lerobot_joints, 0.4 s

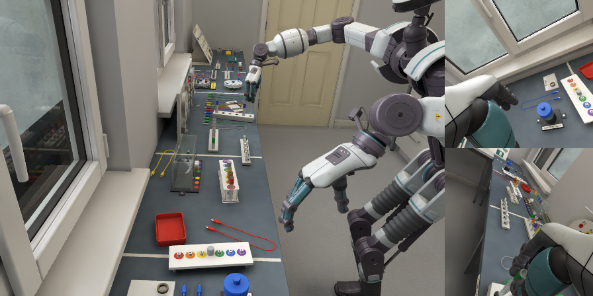R joints 120 76 -114 90 132 -56 -75, 649 -487 132, 2 4 -100, 35 94 4, 4, tips 21 45 153, 34 69 155, 8 70 154. L joints 86 112 -64 118 75 -55 42, 489 674 310, 0 0 -100, -90 -44 0, 119, tips 22 14 152, 30 -130 154, 6 -130 154. Torso joints 475. Base. Camera 643 1279 777, 8 -88 -48, -99 -11 4
{"right_j1.pos": 119.9, "right_j2.pos": 76.5, "right_j3.pos": -113.7, "right_j4.pos": 89.7, "right_j5.pos": 131.8, "right_j6.pos": -55.6, "right_j7.pos": -75.4, "right_grip.pos": 3, "right_thumb_x.pos": 21.2, "right_thumb_y.pos": 45.3, "right_thumb_z.pos": 152.7, "right_index_x.pos": 33.6, "right_index_y.pos": 69.1, "right_index_z.pos": 154.8, "right_middle_x.pos": 8.3, "right_middle_y.pos": 70.3, "right_middle_z.pos": 154.3, "left_j1.pos": 85.6, "left_j2.pos": 112.4, "left_j3.pos": -64.1, "left_j4.pos": 118.2, "left_j5.pos": 74.8, "left_j6.pos": -55.2, "left_j7.pos": 42.3, "left_grip.pos": 100, "left_thumb_x.pos": 21.5, "left_thumb_y.pos": 13.6, "left_thumb_z.pos": 151.9, "left_index_x.pos": 29.9, "left_index_y.pos": -129.6, "left_index_z.pos": 153.6, "left_middle_x.pos": 5.8, "left_middle_y.pos": -130.1, "left_middle_z.pos": 154.5, "t1.pos": 475.1, "forward.pos": 0.0, "left.pos": 0.0, "turn_left.pos": 0.0}

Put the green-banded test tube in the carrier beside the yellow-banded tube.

{"right_j1.pos": 128.1, "right_j2.pos": 77.9, "right_j3.pos": -114.1, "right_j4.pos": 101.6, "right_j5.pos": 119.6, "right_j6.pos": -49.6, "right_j7.pos": -48.0, "right_grip.pos": 0, "right_thumb_x.pos": 22.3, "right_thumb_y.pos": 57.0, "right_thumb_z.pos": 148.7, "right_index_x.pos": 32.1, "right_index_y.pos": 62.5, "right_index_z.pos": 152.5, "right_middle_x.pos": 8.1, "right_middle_y.pos": 63.9, "right_middle_z.pos": 151.6, "left_j1.pos": 85.7, "left_j2.pos": 112.4, "left_j3.pos": -63.9, "left_j4.pos": 118.1, "left_j5.pos": 75.0, "left_j6.pos": -55.3, "left_j7.pos": 42.2, "left_grip.pos": 100, "left_thumb_x.pos": 21.5, "left_thumb_y.pos": 13.6, "left_thumb_z.pos": 151.9, "left_index_x.pos": 29.9, "left_index_y.pos": -129.6, "left_index_z.pos": 153.6, "left_middle_x.pos": 5.8, "left_middle_y.pos": -130.1, "left_middle_z.pos": 154.5, "t1.pos": 472.7, "forward.pos": -0.1, "left.pos": 0.1, "turn_left.pos": 0.0}
